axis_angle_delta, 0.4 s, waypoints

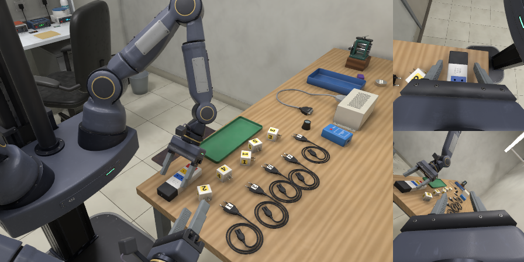R 541 2 205, -22 97 7, 66 9 74, 55. L 338 171 52, -5 -67 -74, -100 8 0, 76. Camera 778 -319 701, -47 66 -58, 82 58 -1

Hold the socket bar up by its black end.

right position: 0.0 0.0 0.0
left position: -0.3 -3.1 -3.2; rotation: 0.69 -0.02 -0.73 0.6
